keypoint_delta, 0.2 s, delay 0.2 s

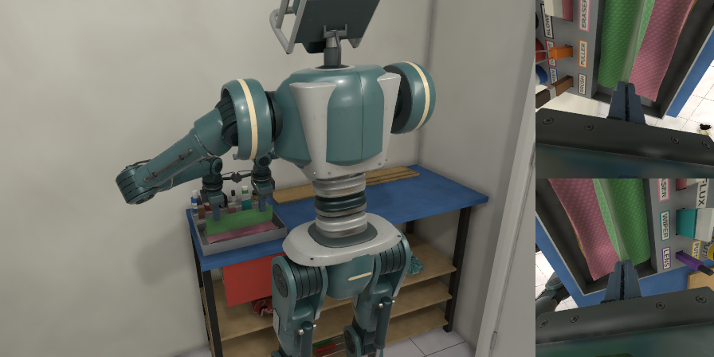R -59 595 1198, -5 99 16, -31 -17 93, 2. L -219 593 1142, -5 99 16, 31 17 -94, 2. Base. Camera 685, -2 37 93, 100 6 0

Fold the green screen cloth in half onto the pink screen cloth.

R508520473495497520498496511 L509520474493497519496496511 B500500500
